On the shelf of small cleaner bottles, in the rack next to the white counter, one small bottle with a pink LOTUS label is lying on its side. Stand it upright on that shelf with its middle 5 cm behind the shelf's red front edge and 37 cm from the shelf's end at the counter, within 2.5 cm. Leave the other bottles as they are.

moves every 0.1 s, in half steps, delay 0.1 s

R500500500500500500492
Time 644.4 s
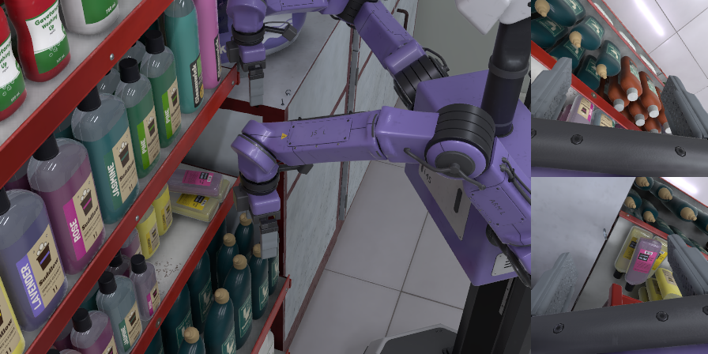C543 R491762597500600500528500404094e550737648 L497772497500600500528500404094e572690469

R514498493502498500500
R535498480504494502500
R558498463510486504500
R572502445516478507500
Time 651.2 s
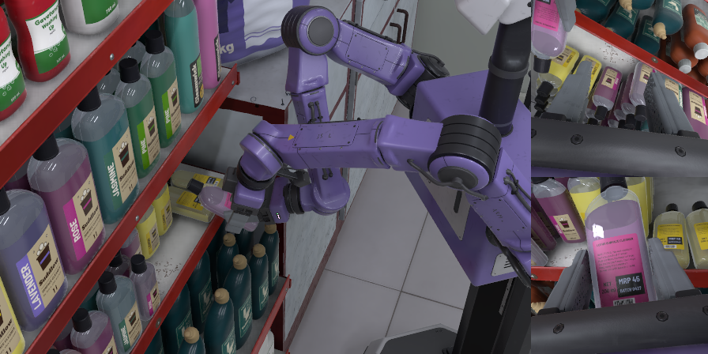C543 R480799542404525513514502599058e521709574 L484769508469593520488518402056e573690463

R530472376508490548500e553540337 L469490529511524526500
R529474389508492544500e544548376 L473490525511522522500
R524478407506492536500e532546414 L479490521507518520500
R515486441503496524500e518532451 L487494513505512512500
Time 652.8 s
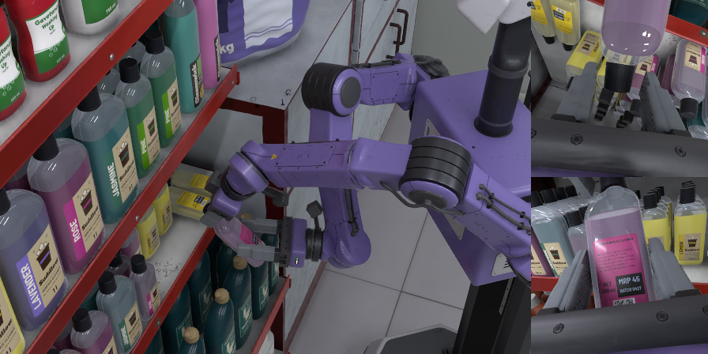C543 R486794516401492506506500600058e531719540 L472778518459585534468521408046e563698461

L496510504
hold
L500500500500498500460
L500500500500500500460
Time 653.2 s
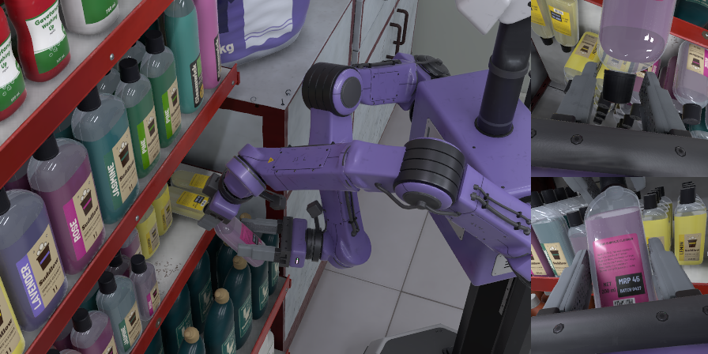C543 R486793516401491506506500600058e531719540 L471780519459585534468521408046e561700463

L500500500500500500460
hold
R500498502500502500536
hold
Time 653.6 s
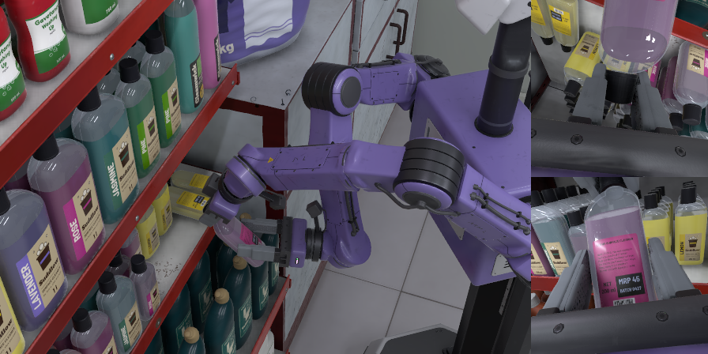C543 R486793516401492506506500600058e531719540 L471780519459585534468521408029e561700463

L502498500
hold
hold
hold
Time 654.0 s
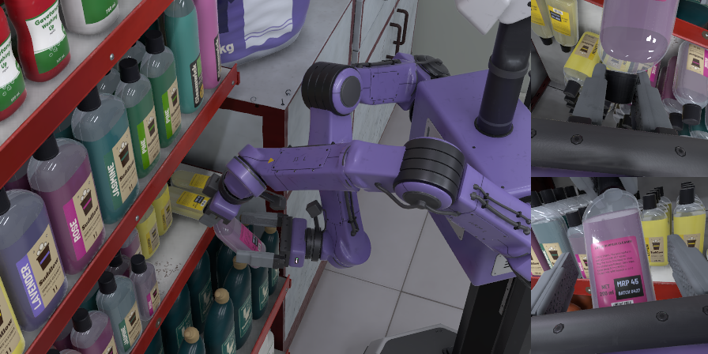C543 R486793516401492507507500600094e531719541 L471780519459585533468521408029e561700463

L500498500
hold
hold
hold
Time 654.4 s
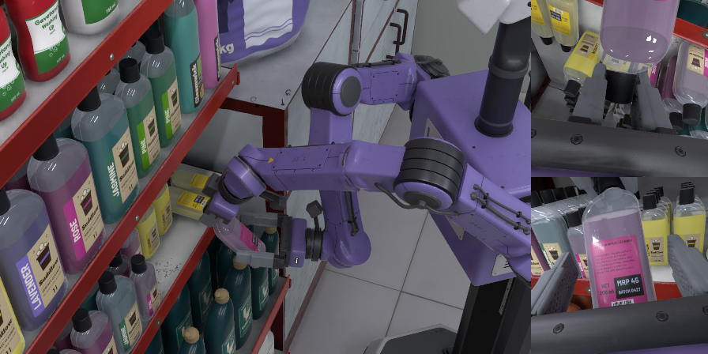C543 R486793516401492507507500600094e531719540 L471780519459585534468521408029e561700463

hold
hold
L502498500
hold
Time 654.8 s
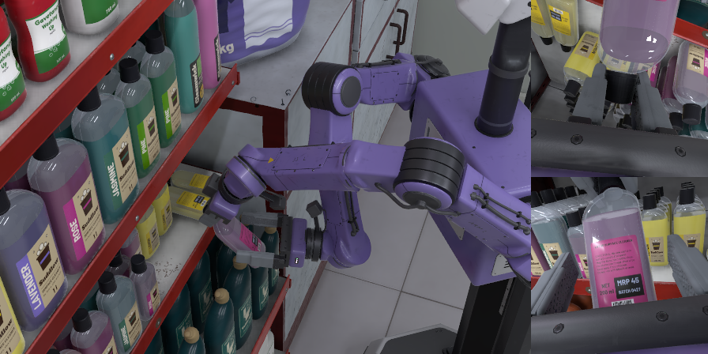C543 R486793516401492507507500600094e531719540 L471780519459585534468521408029e561700463

L502496500
hold
hold
hold
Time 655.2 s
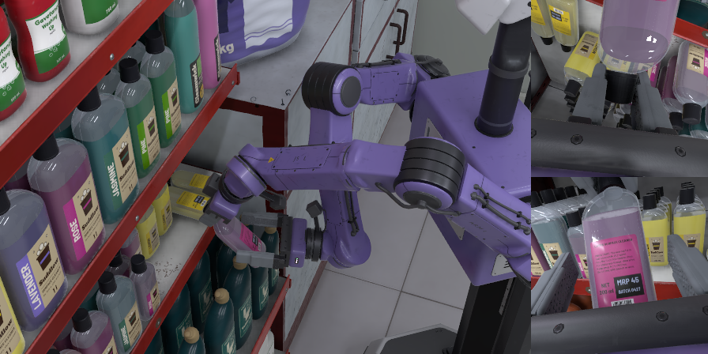C543 R486793516401492507507500600094e531719540 L471780519459585534468521408029e561700463

hold
Re488508511
Re477514521
Re465518534
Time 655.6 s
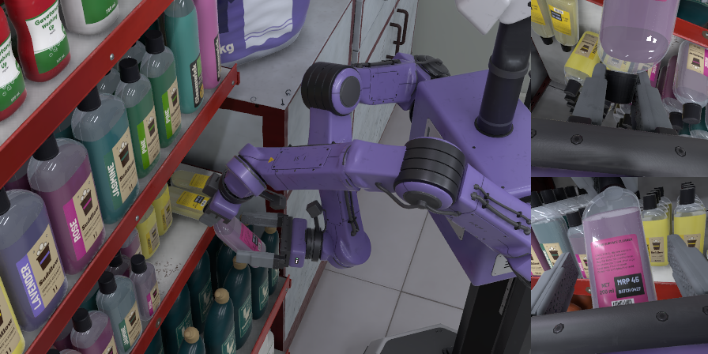C543 R486793516401492507507500600094e530719541 L471780519458585534468521408029e561700463

R504500502e469520529 L496500498500500502500
R516502503e485514513 L488500497502504510500
R532502507 L478500495505510520500
R550504510 L466498492507516532500
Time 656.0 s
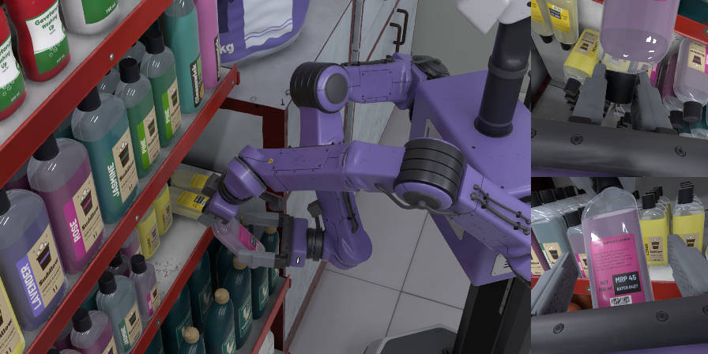C543 R487793517401492507507500600094e526722545 L470780519456583534466520408029e561700463

R561504511 L459498490508520538500
R559504511 L456498490508520542500
R544502510 L454498492508522544500
R526502507 L450498494510522544500
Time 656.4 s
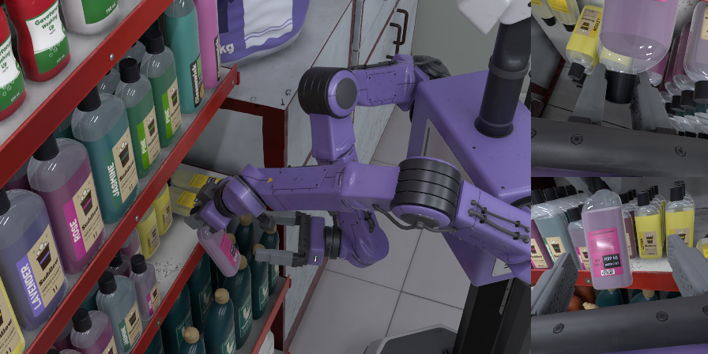C543 R496794519401492507507500600094e529722541 L463780518444571543453516413029e559703456

L442498497510522544500
L428498499510522542500
R500500500 L412502504510520540500
L396514511508516534500
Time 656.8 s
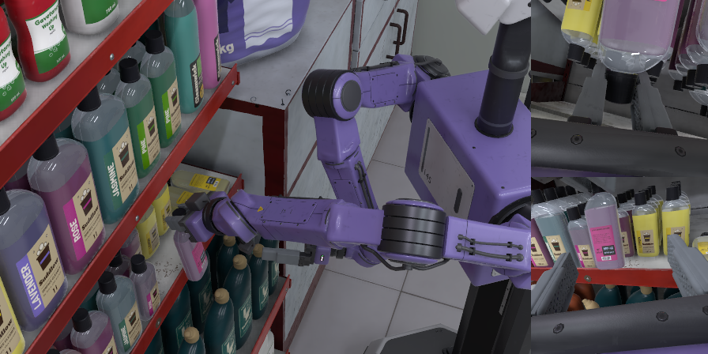C543 R498794519401492507507500600094e531722539 L453780517435554554439507421029e554714446

L400532511505510526500
L428548505
L464554502502502508500
L490544500
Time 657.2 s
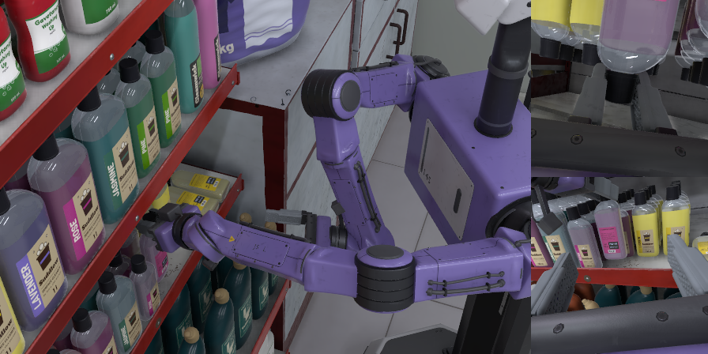C543 R498794519401492507507500600094e531721539 L438785519432543559434500425029e547739445

L500530500
L502516500
hold
hold
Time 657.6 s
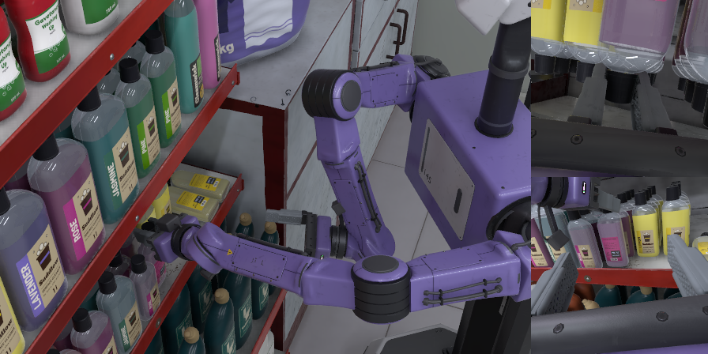C543 R498794519401492507507500600094e531721539 L438791518432542560434500425029e546746445

hold
hold
L500498500500500500519
hold
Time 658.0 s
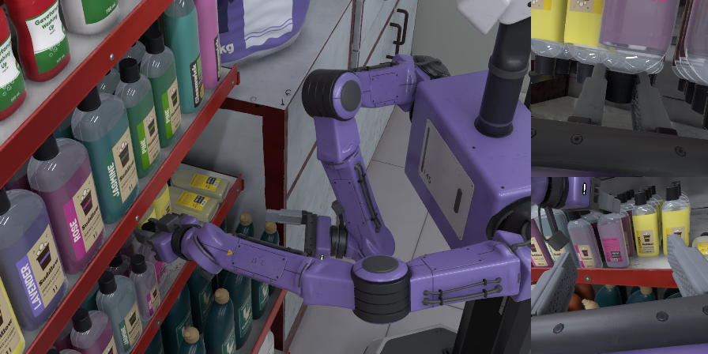C543 R498794519401492507507500600094e531722539 L438791519432542560434500425030e546746445

hold
hold
L508498496
L521488483
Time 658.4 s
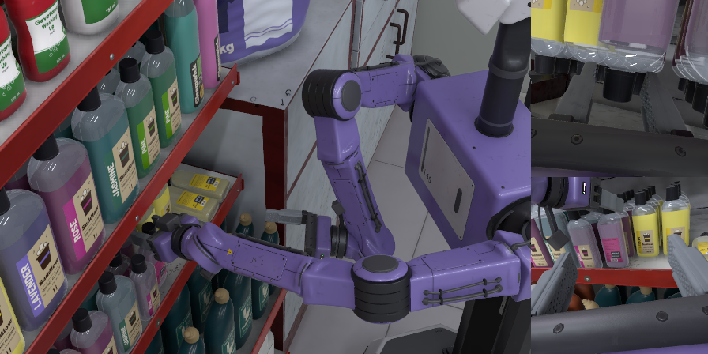C543 R498794519401492507507500600094e531722539 L438791519432542560434500425048e546746445

L542474464
L565458441
L581450428500500500522
L581452430
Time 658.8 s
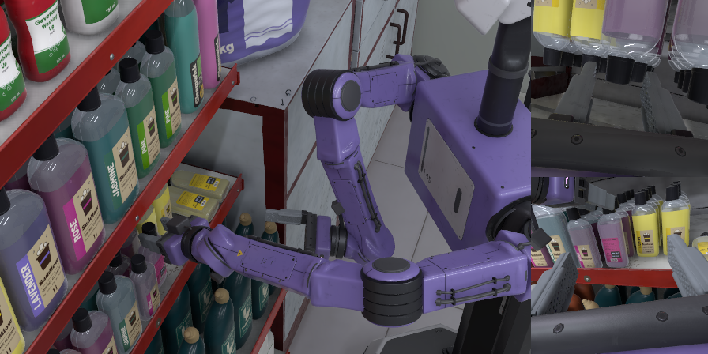C543 R498794519401492507507500600094e531722539 L445786513432542560434500425048e549739438

L566460445
L539476468
L517490487
L504498498
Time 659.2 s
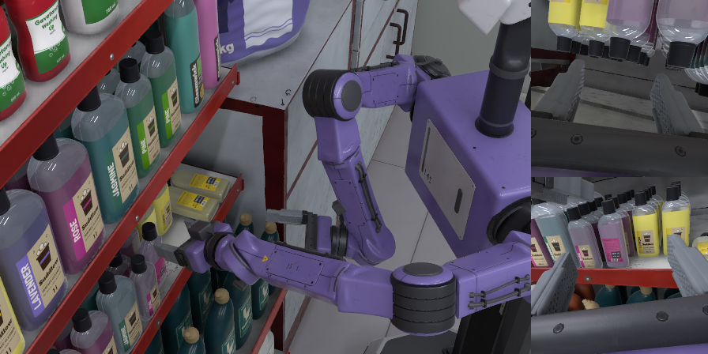C543 R498794519401492507507500600094e531722539 L455780504431542560434500425070e558728426

hold
hold
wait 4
L500502500
hold
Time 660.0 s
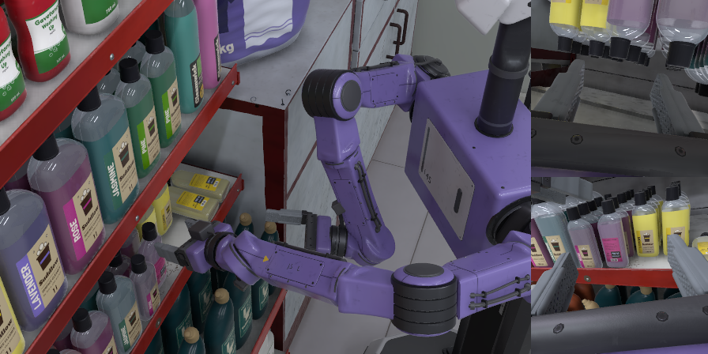C543 R498794519401492507507500600094e531722539 L455780504432542560434500425070e558728426

hold
hold
hold
hold
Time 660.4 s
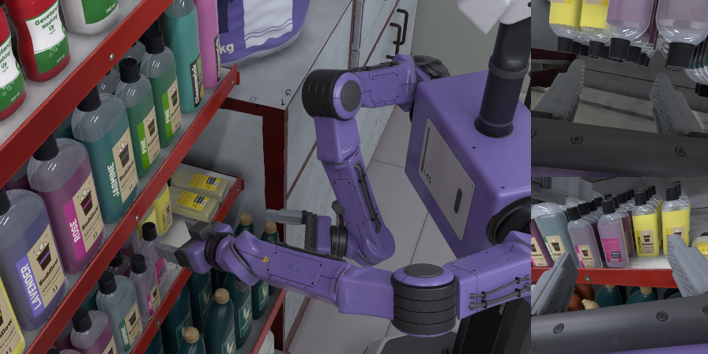C543 R498794519401492507507500600094e531722539 L455780504432542560434500425070e558728426

hold
hold
hold
hold
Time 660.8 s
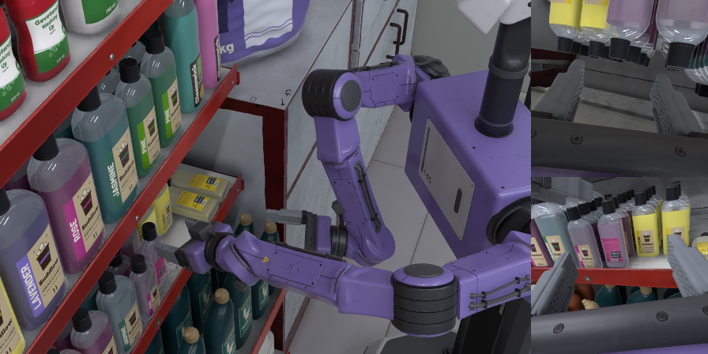C543 R498794519401492507507500600094e531722539 L455780504432542560434500425070e558728426

done
